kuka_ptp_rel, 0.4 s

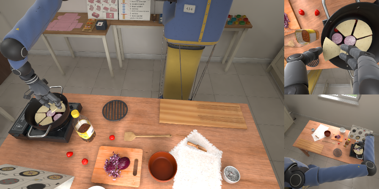R joints 111 64 -128 69 -72 24 -161, 768 -754 232, 4 16 -99, -24 -96 -17, 53, tips 0 -39 176, 15 36 178, -15 36 178. Torso joints 907. Base. Camera 1222 -150 970, -63 -13 -77, -17 98 -3

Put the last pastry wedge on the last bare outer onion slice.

PTP_REL {A1 -1.52, A2 -1.58, A3 0.25, A4 -4.65, A5 0.24, A6 1.93, A7 0.74}
GRIP(38.5)
SET_base({forward 0.0, left 0.0, turn_left -0.05})
